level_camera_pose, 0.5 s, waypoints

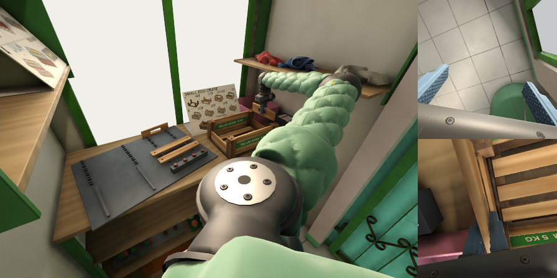R 353 492 1034, 10 100 0, -87 8 -49, 8. L -531 609 -407, -11 98 -14, 7 15 99, 110. Base. Head -72 34. Camera 660, 0 56 83, 100 0 0
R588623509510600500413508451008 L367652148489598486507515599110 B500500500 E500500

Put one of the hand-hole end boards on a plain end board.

R588626509510600500413509451000 L367652148489598486507514599110 E502500
